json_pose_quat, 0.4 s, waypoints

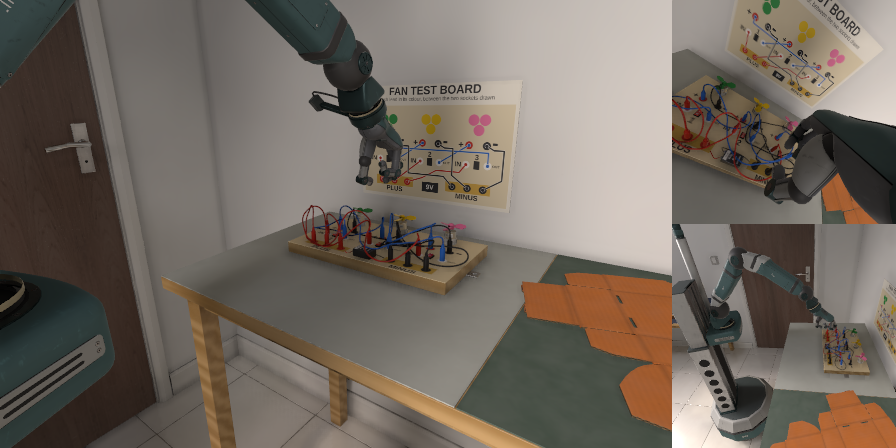R 625 -251 189, -2 11 -99, 84 -54 -8, 17, tips 17 25 107, 17 70 107, 6 44 74. Base. Camera -124 -415 364, 90 30 -31, 31 -95 -3
{"arm": {"position": [0.625, -0.251, 0.189], "rotation": [0.055, -0.876, -0.478, -0.016], "gripper": 0.017, "thumb": [0.017, 0.025, 0.107], "index": [0.017, 0.070, 0.107], "middle": [0.006, 0.044, 0.074]}, "base": [0.000, 0.000, 0.000]}

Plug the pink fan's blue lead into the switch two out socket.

{"arm": {"position": [0.534, -0.218, 0.205], "rotation": [0.100, -0.859, -0.501, 0.043], "thumb": [0.017, 0.024, 0.107], "index": [0.018, 0.070, 0.107], "middle": [0.006, 0.043, 0.073]}, "base": [0.000, 0.000, 0.001]}
